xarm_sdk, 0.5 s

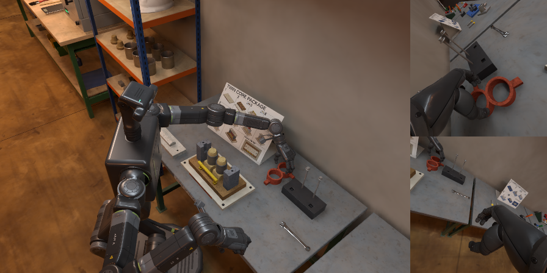R 375 -391 1163, 0 0 -100, 95 31 0, 50, tips 15 14 124, 23 79 126, 6 80 126, -10 40 66, -22 39 59. L 670 184 921, 0 0 -100, -60 80 0, 65, tips 15 -7 124, 23 -87 125, 6 -87 125, -10 -40 66, -21 -39 60. Base. Camera 299 -924 2185, -2 72 -69, 100 2 0
right.set_servo_cartesian([374.7, -391.5, 1163.1, 179.9, -0.1, 108.2])
right.set_gripper_position(446)
right.move_thumb(15.3, 14.1, 124.5)
right.move_index(23.2, 79.2, 125.7)
right.move_middle(6.3, 79.8, 125.5)
right.move_ring(-9.7, 40.3, 65.7)
right.move_little(-21.6, 38.9, 59.3)
left.set_servo_cartesian([669.8, 183.8, 921.1, 179.7, 0.0, -143.2])
left.set_gripper_position(574)
left.move_thumb(14.8, -7.0, 124.5)
left.move_index(23.4, -87.0, 125.2)
left.move_middle(6.4, -86.8, 125.4)
left.move_ring(-9.7, -40.0, 66.3)
left.move_little(-20.9, -38.7, 59.8)
base.move(0.0, 0.0, 0.0)

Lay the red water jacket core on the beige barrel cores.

right.set_servo_cartesian([374.8, -391.7, 1163.0, 179.9, -0.1, 108.2])
right.set_gripper_position(444)
right.move_thumb(15.4, 14.2, 124.5)
right.move_index(23.2, 79.3, 125.7)
right.move_middle(6.3, 80.2, 125.6)
right.move_ring(-9.7, 40.2, 65.2)
right.move_little(-20.8, 39.5, 59.5)
left.set_servo_cartesian([668.6, 181.8, 891.3, 179.7, 0.0, -143.2])
left.move_thumb(14.9, -7.2, 124.4)
left.move_index(23.4, -86.6, 125.2)
left.move_middle(6.4, -87.0, 125.4)
left.move_ring(-10.6, -40.0, 66.3)
left.move_little(-21.4, -38.7, 59.8)
base.move(0.0, 0.1, 0.0)
